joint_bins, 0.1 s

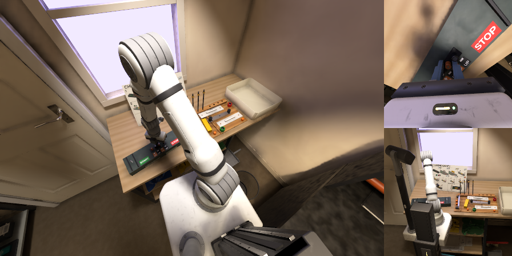R joints -22 35 127 2 18 56, 435 157 65, -1 1 -100, -59 -81 0, 22. Torso joints 554. Base. Head -23 54. Camera -9 121 776, 54 -23 -81, -39 -92 0

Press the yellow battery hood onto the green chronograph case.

128 126 128 128 130 128 65 128 128 128 128 128 128
